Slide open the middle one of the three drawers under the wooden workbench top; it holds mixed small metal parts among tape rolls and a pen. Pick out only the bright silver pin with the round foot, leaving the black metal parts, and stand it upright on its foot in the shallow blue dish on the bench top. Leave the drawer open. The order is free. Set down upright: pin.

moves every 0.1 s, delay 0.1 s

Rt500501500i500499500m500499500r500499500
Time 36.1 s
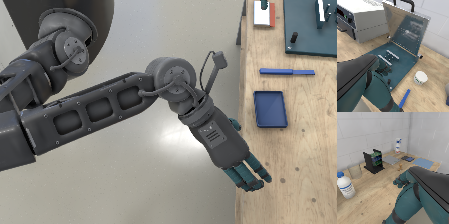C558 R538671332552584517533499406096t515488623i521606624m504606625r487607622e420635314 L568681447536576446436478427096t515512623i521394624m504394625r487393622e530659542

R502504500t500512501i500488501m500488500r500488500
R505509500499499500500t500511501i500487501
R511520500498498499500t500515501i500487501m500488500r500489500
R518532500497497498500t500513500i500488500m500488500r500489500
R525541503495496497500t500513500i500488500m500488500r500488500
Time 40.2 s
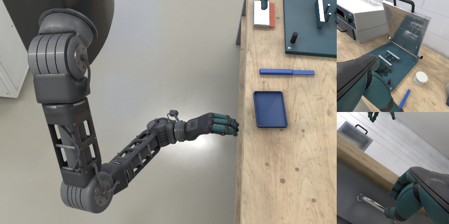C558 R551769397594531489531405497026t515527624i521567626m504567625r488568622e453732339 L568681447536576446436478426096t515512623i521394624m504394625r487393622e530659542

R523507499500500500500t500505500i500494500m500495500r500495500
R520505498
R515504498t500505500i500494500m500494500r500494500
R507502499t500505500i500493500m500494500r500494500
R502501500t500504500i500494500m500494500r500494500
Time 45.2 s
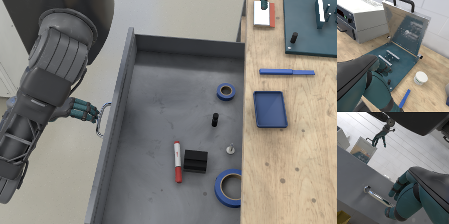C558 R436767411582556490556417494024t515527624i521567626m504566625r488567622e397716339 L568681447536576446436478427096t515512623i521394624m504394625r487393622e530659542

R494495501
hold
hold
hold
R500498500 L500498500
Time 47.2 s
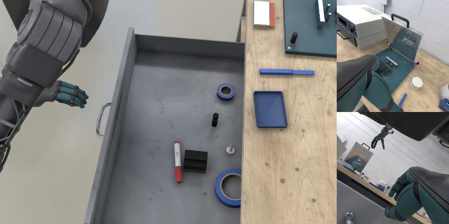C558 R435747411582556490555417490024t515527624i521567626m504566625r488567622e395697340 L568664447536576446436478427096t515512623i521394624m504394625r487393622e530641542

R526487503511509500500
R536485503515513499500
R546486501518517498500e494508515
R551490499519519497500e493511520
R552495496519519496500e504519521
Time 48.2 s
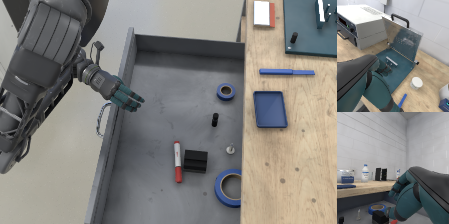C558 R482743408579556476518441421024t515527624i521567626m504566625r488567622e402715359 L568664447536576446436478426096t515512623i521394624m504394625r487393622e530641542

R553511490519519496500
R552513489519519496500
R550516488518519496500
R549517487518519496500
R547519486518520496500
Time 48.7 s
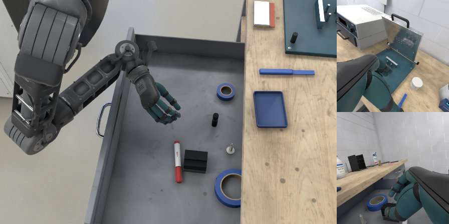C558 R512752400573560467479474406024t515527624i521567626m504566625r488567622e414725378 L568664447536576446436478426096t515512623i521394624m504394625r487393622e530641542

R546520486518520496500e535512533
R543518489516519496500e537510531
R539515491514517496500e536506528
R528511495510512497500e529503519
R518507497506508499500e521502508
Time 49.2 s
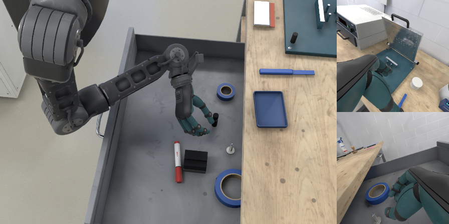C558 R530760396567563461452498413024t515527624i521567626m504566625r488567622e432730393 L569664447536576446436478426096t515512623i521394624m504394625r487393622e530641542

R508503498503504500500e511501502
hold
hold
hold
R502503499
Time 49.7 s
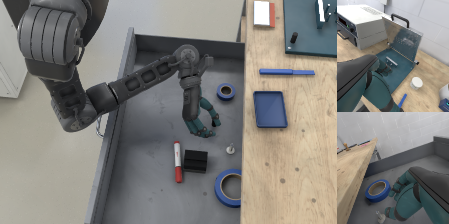C558 R532761395566564461448500414024t515527624i521567626m504566625r488567622e435730393 L568664447536576446436478427096t515512623i521394624m504394625r487393622e530641542

R505506498
R510512496
R514516495
R517519493e517501493
R518520492e519501492
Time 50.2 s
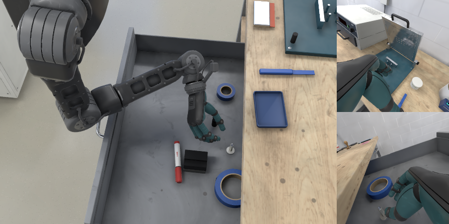C558 R538768392566564461448500414024t515527624i521567626m504566625r488567622e441730393 L568664447536576446436478426096t515512623i521394624m504394625r487393622e530641542

R518518490
R516515491
R512511493
R508507495t500505500i500494500m500495500r500495500
R503504498
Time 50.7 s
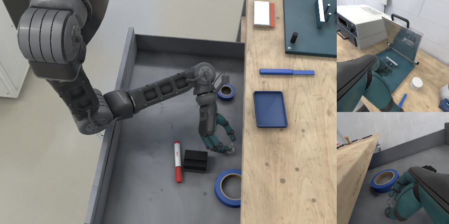C558 R545774388566564461448500414022t515528624i521566626m504565625r488566622e447730392 L568664447536576446436478426096t515512623i521394624m504394625r487393622e530641542

R501503500t500505500i500494500m500495500r500495500
Rt500505500i500494500m500495500r500495500
Rt500505500i500494500m500495500r500495500
Rt500505500i500493500m500495500r500495500
Rt500505500i500493499m500495500r500495500
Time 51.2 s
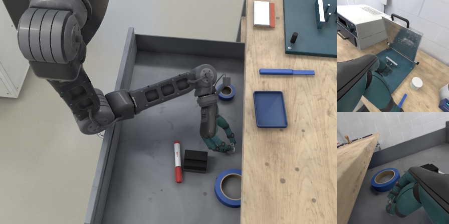C558 R545775388566564461448500414007t515535625i521557626m504557625r488558622e448730392 L568664447536576446436478427096t515512623i521394624m504394625r487393622e530641542

Rt500500499i500498499m500495500r500495500
Rt500500499m500495500r500495500
R500496500t501507498i499494498m500500499r500493500
R500490500t501513497i499492498
R500481500t501515496i499491498m500500499
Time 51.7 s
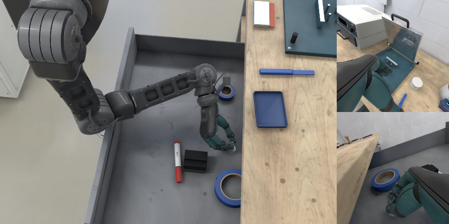C558 R545773389566564461448500414004t515536625i521555626m504554625r488549622e447730392 L568664447536576446436478427096t515512623i521394624m504394625r487393622e530641542

R499474499t501513496m501498499
R499469499t502511497
R499470500i500490496m501496498
R500477500e501500496
R500486500
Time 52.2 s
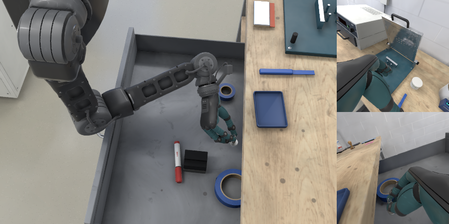C558 R545759389565565461449500414003t514536625i522555626m505554625r488548622e446730391 L568664447536576446436478427096t515512623i521394624m504394625r487393622e530641542

R501493499
R500498500t504512496m500498499
hold
hold
R496495501500499500500
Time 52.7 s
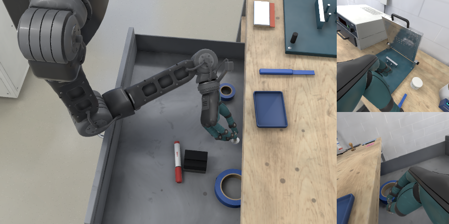C558 R545758388566564461449500414003t514537625i522555626m504554625r488548622e446730390 L568664447536576446436478427096t515512623i521394624m504394625r487393622e530641542

R492488503500497501500
R489475504501493502500
R489463505502490502500
R494453505502487503500e494501486
R501449506503485504500e505500487
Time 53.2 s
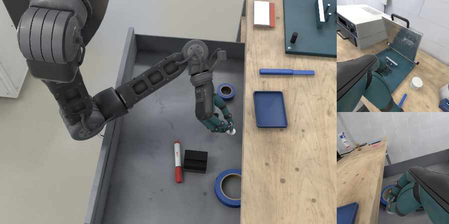C558 R540743391568568472461501408003t514537625i522555626m504554625r488548622e441730386 L568664447536576446436478427096t515512623i521394624m504394625r487393622e530641542

R511451506503483505500
R519459508503482505500
R529472508502482505500
R538483509502482505500
R545493509503482505500e533495498
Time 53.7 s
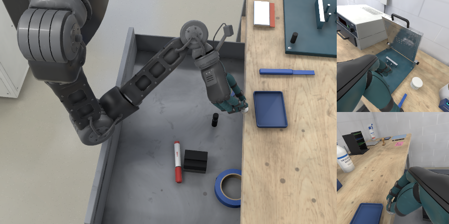C558 R555724397565576500495505400003t515537625i522555626m504554625r488548622e452730384 L568664447536576446436478426096t515512623i521394624m504394625r487393622e530641542

R547500509503483504500e532494497
R540508507502486503500t504511497m500499500e524495497
R528515506502490502500e517496490
R514518503502495502500e510496482
R505516500e505496480
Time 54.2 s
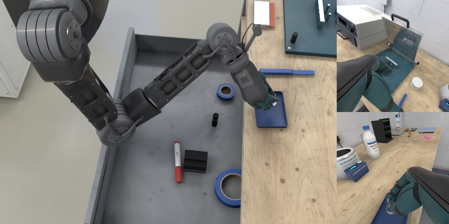C558 R570730400560579515513509401003t515537625i522555626m504553625r488548622e464727380 L568664447536576446436478427096t515512623i521394624m504394625r487393622e530641542

R501510499500500500500e501498487
hold
hold
hold
hold
R499502500t504512496
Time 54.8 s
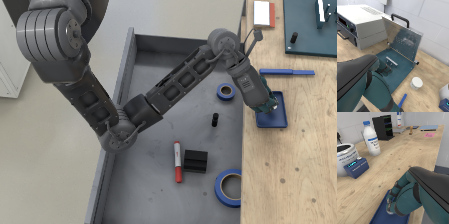C558 R570732400560579515513509401003t515537625i522555626m504553625r488548622e464727376 L568664447536576446436478427096t515512623i521394624m504394625r487393622e530641542

R500505501
R500506501e500500495
R500506500e501499491
R500506499e502498490
R500506500e502498491
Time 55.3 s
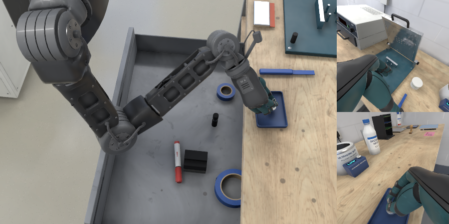C558 R570734400560579515513509401002t515537625i522556626m504554625r488548622e465726374 L568664447536576446436478427096t515512623i521394624m504394625r487393622e530641542

R500506500
R500506500
R500506500
R500499500
R499498500
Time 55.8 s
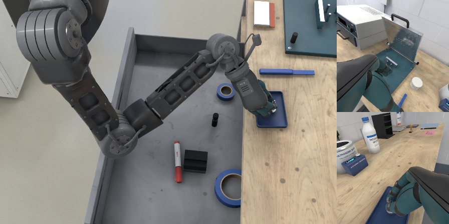C558 R570736400560578515513509401003t517537625i522556626m504553625r488548622e465726372 L568664447536576446436478427096t515512623i521394624m504394625r487393622e530641542

hold
hold
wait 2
Rt501506498i499494498
Rt500501500i500499500m500499500
Rt500498500i500502500m500502500r500502500
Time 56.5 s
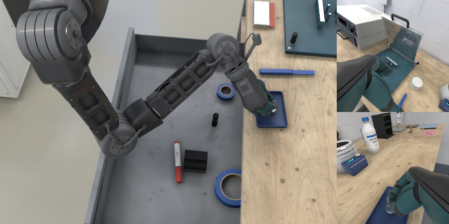C558 R570736400560579515513509401003t517537625i522557627m504553625r488548622e465726373 L568664447536576446436478427096t515512623i521394624m504394625r487393622e530641542

Rt500496500i500504500m500505500r500505500
Rt500492499i500509499m500509500r500509500
Rt499493500i499507499r500514501
Rt499497500i499504499m500505500r500511500
Ri499500499
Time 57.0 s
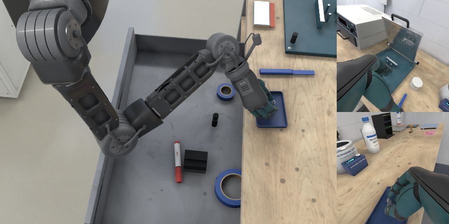C558 R570736400560579515513509401020t516529625i522565626m504562625r488561622e465726373 L568664447536576446436478427096t515512623i521394624m504394625r487393622e530641542

R499498500t499492500i500509500m500511500r500512499
R496495499t499486500i500514500m500515500r500511500
R492489498i500512500r500511500
R486481496t500493500r500508500
R481472495r500505500
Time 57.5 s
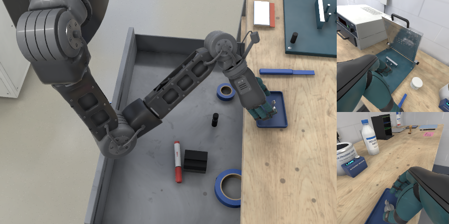C558 R565730399560579515513509401046t515516625i521577625m504577625r488577622e464726372 L568664447536576446436478427096t515512623i521394624m504394625r487393622e530641542

R476464493e497499492
R474462493e500498491
R477466494
R482474495
R489483497
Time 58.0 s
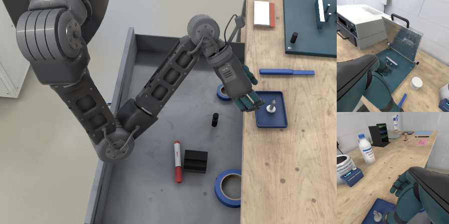C558 R554713396560579515513509401046t515516625i521577625m504577625r488578622e463726369 L568664447536576446436478427096t515512623i521394624m504394625r487393622e530641542

R494491498
hold
hold
R500500500
hold
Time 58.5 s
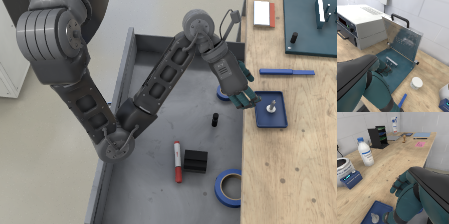C558 R553711396560579515513509401046t515516625i521577625m504577625r488578622e463726369 L568664447536576446436478427096t515512623i521394624m504394625r487393622e530641542

hold
hold
hold
hold
hold
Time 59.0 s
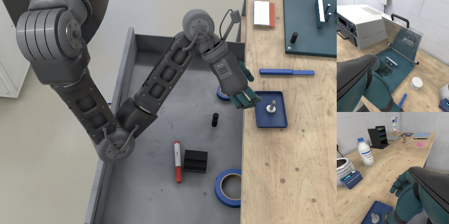C558 R553711396560579515513509401046t515516625i521577625m504577625r488578622e463726369 L568664447536576446436478427096t515512623i521394624m504394625r487393622e530641542

done
